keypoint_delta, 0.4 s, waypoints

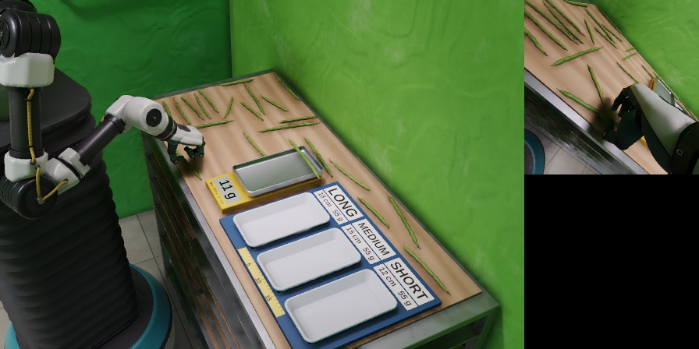R -198 933 1157, 0 100 0, 82 0 57, 9, tips 18 30 107, 18 64 108, 6 44 74, -10 40 66, -22 39 60. Base. Camera 966, 0 65 76, 100 0 0

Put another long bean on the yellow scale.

R500528501504500503497500498t500500500i500500500m500500500l500500499 B500500500
